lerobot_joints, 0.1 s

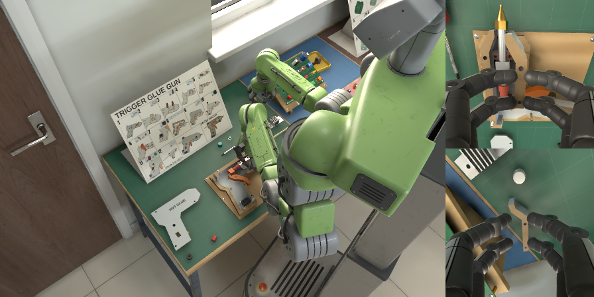R joints 13 -14 61 45 22 -98 -28, 525 -336 821, 16 -17 -97, 70 71 -1, 18, tips 19 -17 147, 18 17 147, -18 18 146, -18 -17 146. L joints -40 -24 73 42 36 -112 62, 378 -51 819, 0 1 -100, -97 25 1, 7, tips 18 12 129, 18 -11 130, -18 -11 130, -18 12 130. Torso joints 753. Base. Camera -36 635 2009, 36 -46 -81, -79 -61 0
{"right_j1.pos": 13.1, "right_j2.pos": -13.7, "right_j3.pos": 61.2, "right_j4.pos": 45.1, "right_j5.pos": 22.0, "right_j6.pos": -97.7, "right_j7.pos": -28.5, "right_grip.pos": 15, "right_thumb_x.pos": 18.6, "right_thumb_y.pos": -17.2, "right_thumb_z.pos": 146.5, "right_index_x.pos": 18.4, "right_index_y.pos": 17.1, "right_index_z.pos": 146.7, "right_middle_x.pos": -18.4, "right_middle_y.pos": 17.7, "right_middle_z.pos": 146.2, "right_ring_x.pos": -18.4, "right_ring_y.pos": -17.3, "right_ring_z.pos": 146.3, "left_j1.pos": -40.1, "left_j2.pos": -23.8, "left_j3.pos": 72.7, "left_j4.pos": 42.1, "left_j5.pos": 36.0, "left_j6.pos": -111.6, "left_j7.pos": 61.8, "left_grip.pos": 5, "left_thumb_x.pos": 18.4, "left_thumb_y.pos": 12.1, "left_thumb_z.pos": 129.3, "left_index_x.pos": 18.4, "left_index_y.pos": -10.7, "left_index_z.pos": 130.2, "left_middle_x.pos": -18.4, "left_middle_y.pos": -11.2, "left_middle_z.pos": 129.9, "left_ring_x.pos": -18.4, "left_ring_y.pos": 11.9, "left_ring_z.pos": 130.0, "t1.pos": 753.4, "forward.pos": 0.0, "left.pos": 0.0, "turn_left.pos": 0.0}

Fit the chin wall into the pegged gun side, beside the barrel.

{"right_j1.pos": 13.1, "right_j2.pos": -13.7, "right_j3.pos": 61.2, "right_j4.pos": 45.1, "right_j5.pos": 22.0, "right_j6.pos": -97.7, "right_j7.pos": -28.5, "right_grip.pos": 14, "right_thumb_x.pos": 18.5, "right_thumb_y.pos": -17.2, "right_thumb_z.pos": 146.6, "right_index_x.pos": 18.4, "right_index_y.pos": 17.2, "right_index_z.pos": 146.8, "right_middle_x.pos": -18.4, "right_middle_y.pos": 18.0, "right_middle_z.pos": 146.3, "right_ring_x.pos": -18.4, "right_ring_y.pos": -17.6, "right_ring_z.pos": 146.4, "left_j1.pos": -40.1, "left_j2.pos": -24.0, "left_j3.pos": 72.7, "left_j4.pos": 42.3, "left_j5.pos": 36.0, "left_j6.pos": -111.3, "left_j7.pos": 61.7, "left_grip.pos": 0, "left_thumb_x.pos": 18.4, "left_thumb_y.pos": 6.6, "left_thumb_z.pos": 126.3, "left_index_x.pos": 18.4, "left_index_y.pos": -1.9, "left_index_z.pos": 124.9, "left_middle_x.pos": -18.4, "left_middle_y.pos": -1.3, "left_middle_z.pos": 124.4, "left_ring_x.pos": -18.4, "left_ring_y.pos": 1.4, "left_ring_z.pos": 124.1, "t1.pos": 753.4, "forward.pos": 0.0, "left.pos": 0.1, "turn_left.pos": 0.0}
